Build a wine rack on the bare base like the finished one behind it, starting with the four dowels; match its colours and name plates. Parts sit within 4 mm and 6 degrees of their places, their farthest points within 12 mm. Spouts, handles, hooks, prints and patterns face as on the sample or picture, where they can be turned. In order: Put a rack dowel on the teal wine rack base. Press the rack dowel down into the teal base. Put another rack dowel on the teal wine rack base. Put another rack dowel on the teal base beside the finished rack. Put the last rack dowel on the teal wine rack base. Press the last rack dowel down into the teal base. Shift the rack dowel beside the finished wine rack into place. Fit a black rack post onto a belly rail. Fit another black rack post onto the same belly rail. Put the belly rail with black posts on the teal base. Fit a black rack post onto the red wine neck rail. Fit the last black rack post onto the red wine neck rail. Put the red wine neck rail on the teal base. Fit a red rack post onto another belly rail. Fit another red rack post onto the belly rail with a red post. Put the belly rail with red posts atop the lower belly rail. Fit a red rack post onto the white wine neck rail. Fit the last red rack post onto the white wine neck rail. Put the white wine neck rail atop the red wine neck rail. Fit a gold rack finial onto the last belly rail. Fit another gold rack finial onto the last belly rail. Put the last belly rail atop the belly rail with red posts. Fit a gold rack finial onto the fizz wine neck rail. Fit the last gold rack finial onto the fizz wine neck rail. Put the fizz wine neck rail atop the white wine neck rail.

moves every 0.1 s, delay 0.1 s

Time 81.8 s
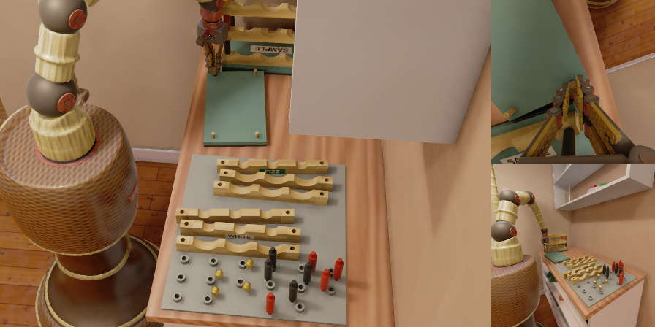C551 R473862657500600500409500540009e424717601

R498505499
R497507498
R497510498499500501500
R497513497499500501500
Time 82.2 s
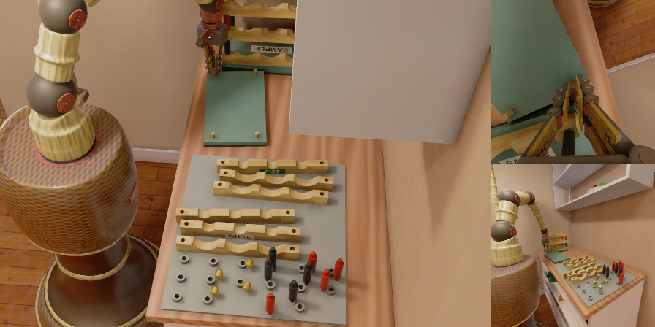C551 R473863657500600501408500540009e425718602

R497516497
R496518496
R495521495499500501500
R494523495
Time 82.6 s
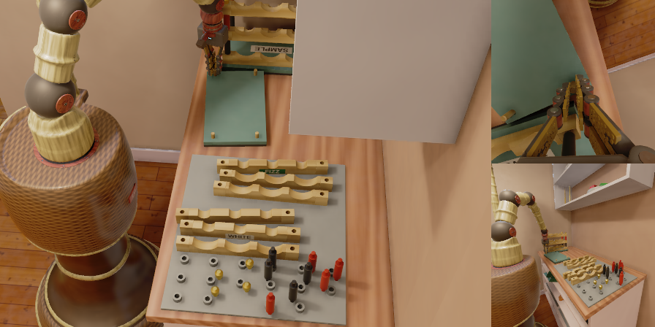C551 R474864657500600500409500540009e425719603

R494523495
hold
hold
hold
